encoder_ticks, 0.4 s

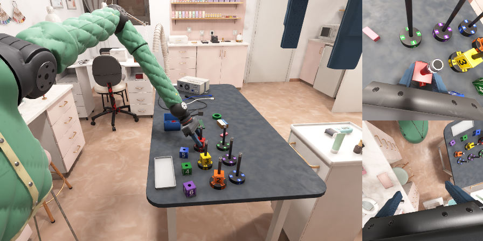R joints 115 28 -86 106 -65 98 -100, 641 18 607, 0 0 -100, 0 100 0, 110. L joints -19 104 -32 111 -10 -2 -84, 552 657 43, 57 -20 -80, -33 -95 0, 40. Torso joints 753. Camera 509 -239 642, -6 88 -47, 100 6 -1
3356,2370,1065,3257,1312,3164,916,110,1828,3228,1684,3307,1935,2027,1094,40,753

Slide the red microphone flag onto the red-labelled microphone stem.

3356,2370,1065,3256,1313,3164,916,110,1822,3227,1688,3306,1936,2027,1094,62,752
